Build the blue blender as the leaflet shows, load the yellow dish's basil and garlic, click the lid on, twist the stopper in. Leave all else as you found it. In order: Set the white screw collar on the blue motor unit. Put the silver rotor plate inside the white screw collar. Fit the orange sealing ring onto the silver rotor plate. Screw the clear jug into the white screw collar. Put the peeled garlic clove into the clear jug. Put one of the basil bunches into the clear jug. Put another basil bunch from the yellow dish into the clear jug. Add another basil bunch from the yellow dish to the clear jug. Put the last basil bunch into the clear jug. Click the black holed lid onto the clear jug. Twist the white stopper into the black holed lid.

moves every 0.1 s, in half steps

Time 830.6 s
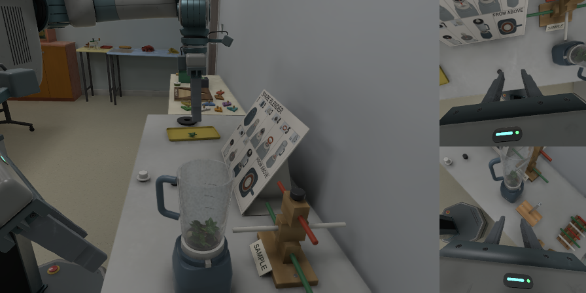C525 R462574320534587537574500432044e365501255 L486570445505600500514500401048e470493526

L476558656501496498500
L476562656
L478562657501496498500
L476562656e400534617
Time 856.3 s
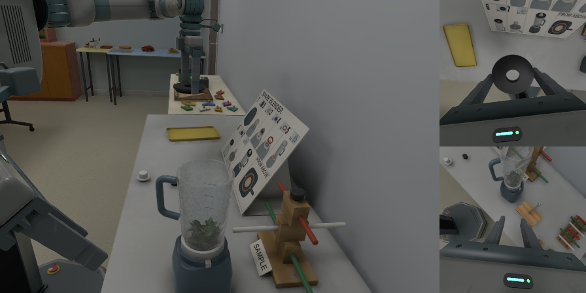C525 R462573320534587537574500432044e365501255 L477561494500600500537500407111e432497569

L516460332
L517470331
L518478329
L516486325e615476356
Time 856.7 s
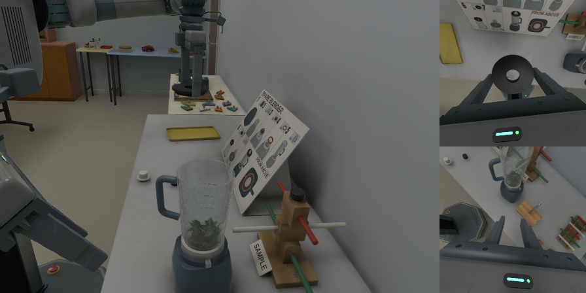C525 R462573320534587537574500432044e365501255 L480557470500600500537501407111e454492550

L516492325e605480346
L518496323e593480341
L518498323
L518498323
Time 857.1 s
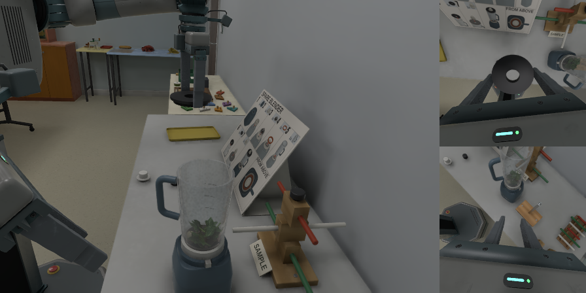C525 R462574320534587537574500432044e365501255 L483556437499600501537501407111e470488525

L518498323
L518498323
L518498323
L518498326
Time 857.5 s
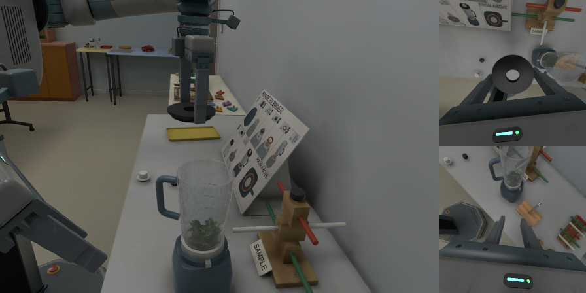C525 R462574319534587537574500432044e365501255 L486556408499600501537501407111e478488496

L518498326
L519498325
L519500327
L519504337
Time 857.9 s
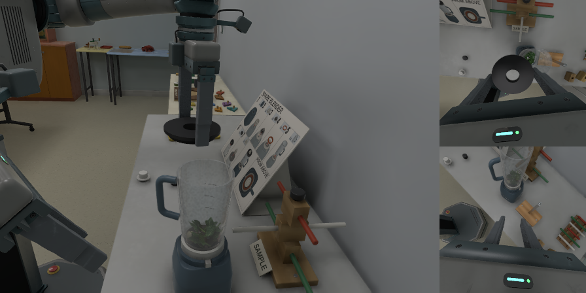C525 R462574319534587537574500432044e365501255 L490556380499600501537501407111e479488468

L518510355
L512522396
L508534439
L505536478
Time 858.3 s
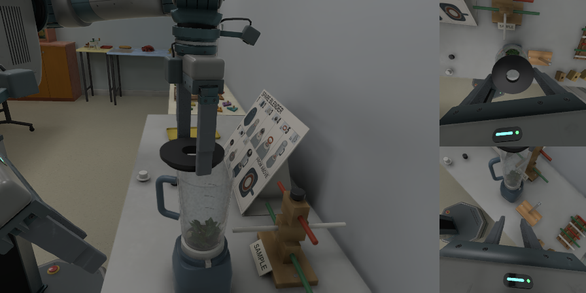C525 R462574319534587537574500432044e365501255 L491561362500600501537501407111e475491447

L503528497
L500516503
L500508503
hold
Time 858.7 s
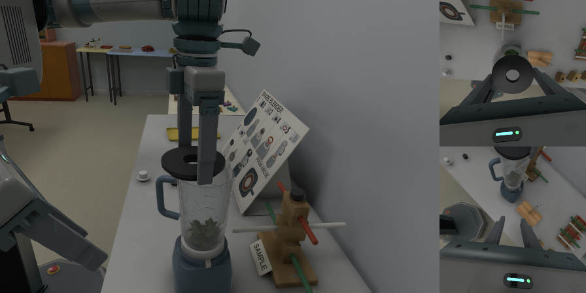C525 R462573320534587537574500432044e365501255 L492564362500600500537500407111e475494446

L499500502
hold
hold
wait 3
L498498506
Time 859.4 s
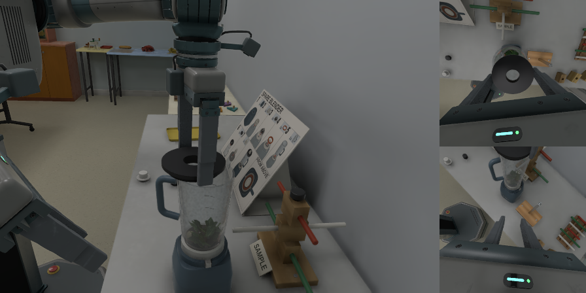C525 R462574320534587537574500432044e365501255 L492564362500600500537500407111e475494446

hold
hold
hold
hold
L510502510496500507500
